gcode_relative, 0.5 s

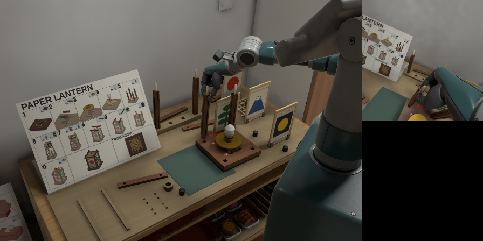R 511 -451 240, 13 27 -95, 90 -43 0, 5, tips 15 32 124, 16 59 125, 7 45 63, -10 42 56, -22 41 51. Base. Camera 28 486 881, 43 -69 -58, -85 -53 0

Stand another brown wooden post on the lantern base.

G91 G1 X-1.7 Y-1.1 Z-5.1 A0.4 B0.7 C-1.3 S0.0
